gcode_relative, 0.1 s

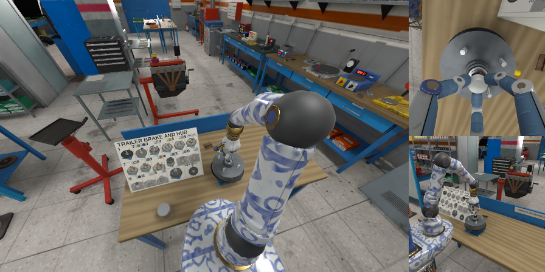R 405 -106 1015, 0 1 -100, 97 -25 0, 24, tips 0 -18 146, 18 11 146, -17 10 146. Base. Head -15 46. Camera 18 130 1616, 67 -18 -72, -26 -97 0

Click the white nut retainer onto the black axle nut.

G91 G1 X1.0 Y-1.6 Z-0.6 A0.0 B0.0 C0.0 S9.1
